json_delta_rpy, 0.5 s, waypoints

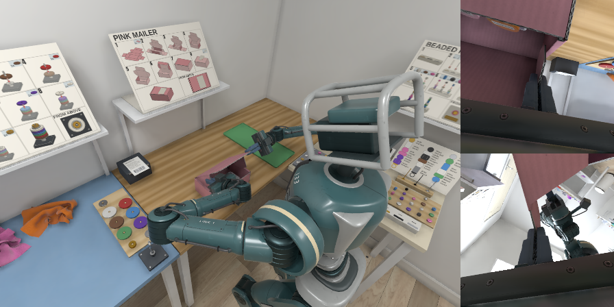R 427 -101 1005, 1 100 1, -71 1 -71, 3. L 464 98 931, 89 -2 -45, 1 100 -2, 2. Base. Camera -52 540 1663, 52 -56 -65, -70 -71 5

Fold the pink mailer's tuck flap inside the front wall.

{"right": {"position": {"x": 0.2, "y": 0.1, "z": 0.5}, "rotation": {"roll": -0.1, "pitch": 0.0, "yaw": -0.1}, "grip": 0.00}, "left": {"position": {"x": -4.5, "y": -2.5, "z": -0.1}, "rotation": {"roll": -0.1, "pitch": -0.7, "yaw": 0.0}, "grip": 0.13}, "base": {"forward": 0.1, "left": 0.1, "turn_left": 0.0}}
